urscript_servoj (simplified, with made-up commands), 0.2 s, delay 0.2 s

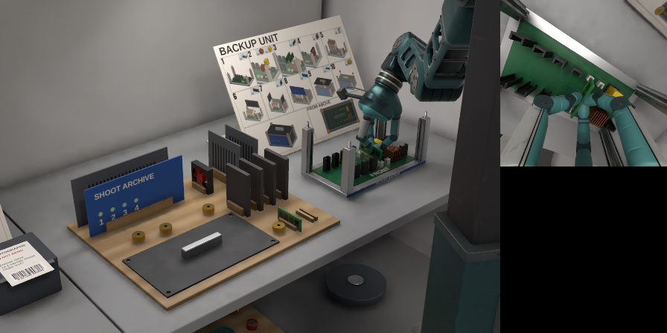R joints 11 36 54 36 -111 54, 552 -21 53, 11 6 -99, 49 -87 0, 0, tips 0 -11 150, 6 3 148, -6 3 148. Torso joints 736. Base. Camera -926 557 816, 87 -17 -46, -19 -98 -1
servoj([0.1954, 0.6315, 0.9456, 0.6233, -1.9311, 0.9362])
rq_move(255)
set_thumb([0.000, -0.011, 0.150])
set_index([0.006, 0.003, 0.148])
set_middle([-0.006, 0.003, 0.148])
set_torso([0.736])
set_base([0.000, 0.000, 0.0000])

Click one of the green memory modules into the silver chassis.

servoj([0.1895, 0.6558, 0.8827, 0.6107, -1.9056, 0.9676])
rq_move(220)
set_thumb([0.000, 0.013, 0.135])
set_index([-0.019, -0.010, 0.127])
set_middle([0.019, -0.010, 0.127])
